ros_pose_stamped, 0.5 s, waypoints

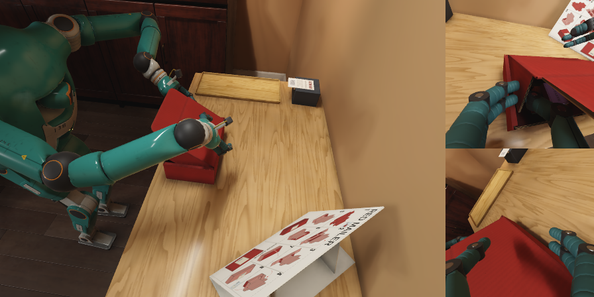R 703 -33 931, 17 74 -66, 61 -60 -52, 90, tips 0 -54 146, 12 53 147, -12 53 147. L 578 118 894, 77 -27 -58, -20 -96 18, 0, tips 0 7 145, 12 -7 146, -12 -10 145. Base. Camera 793 -617 1499, -8 67 -73, 99 15 3
right_pose: {position: {x: 0.7032, y: -0.0327, z: 0.9313}, orientation: {x: -0.871, y: -0.265, z: -0.205, w: 0.360}}
right_gripper: {position: 0.0900}
right_thumb: {thumb_x: 0.0000, thumb_y: -0.0541, thumb_z: 0.1455}
right_index: {index_x: 0.0115, index_y: 0.0528, index_z: 0.1469}
right_middle: {middle_x: -0.0115, middle_y: 0.0531, middle_z: 0.1465}
left_pose: {position: {x: 0.5777, y: 0.1184, z: 0.8936}, orientation: {x: 0.887, y: -0.050, z: 0.442, w: 0.126}}
left_gripper: {position: 0.0000}
left_thumb: {thumb_x: 0.0000, thumb_y: 0.0070, thumb_z: 0.1448}
left_index: {index_x: 0.0115, index_y: -0.0072, index_z: 0.1462}
left_middle: {middle_x: -0.0115, middle_y: -0.0095, middle_z: 0.1450}
base: {forward: 0.0000, left: 0.0000, turn_left: 0.000}

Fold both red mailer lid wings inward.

right_pose: {position: {x: 0.7032, y: 0.0059, z: 0.8956}, orientation: {x: -0.870, y: -0.271, z: -0.197, w: 0.362}}
right_gripper: {position: 0.0904}
right_thumb: {thumb_x: 0.0000, thumb_y: -0.0538, thumb_z: 0.1455}
right_index: {index_x: 0.0115, index_y: 0.0538, index_z: 0.1468}
right_middle: {middle_x: -0.0115, middle_y: 0.0532, middle_z: 0.1465}
left_pose: {position: {x: 0.5782, y: 0.1171, z: 0.8914}, orientation: {x: 0.888, y: -0.056, z: 0.439, w: 0.123}}
left_thumb: {thumb_x: 0.0000, thumb_y: -0.0113, thumb_z: 0.1345}
left_index: {index_x: 0.0115, index_y: 0.0160, index_z: 0.1349}
left_middle: {middle_x: -0.0115, middle_y: -0.0060, middle_z: 0.1436}
